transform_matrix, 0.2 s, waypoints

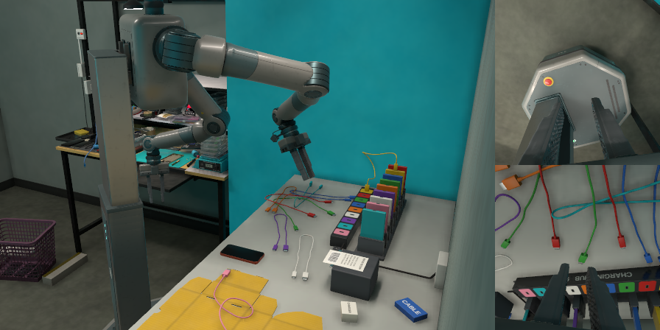R 573 -169 951, 17 -53 -83, 95 30 0, 25. L 85 329 736, -4 -23 -97, 99 -16 0, 40. Base. Camera -315 -1580 1605, 38 86 -35, 91 -41 0
right matrix: -0.255 0.953 0.166 0.573 0.790 0.304 -0.533 -0.169 -0.558 -0.005 -0.830 0.951; gripper: 0.025
left matrix: 0.155 0.987 -0.039 0.085 0.960 -0.160 -0.230 0.329 -0.234 -0.002 -0.972 0.736; gripper: 0.040
base: 0.000 0.000 0.000

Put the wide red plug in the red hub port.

right matrix: -0.198 0.944 0.262 0.517 0.569 0.329 -0.754 -0.197 -0.798 0.000 -0.603 0.920
left matrix: 0.155 0.987 -0.039 0.085 0.960 -0.160 -0.231 0.329 -0.234 -0.002 -0.972 0.736
base: 0.000 0.000 0.001
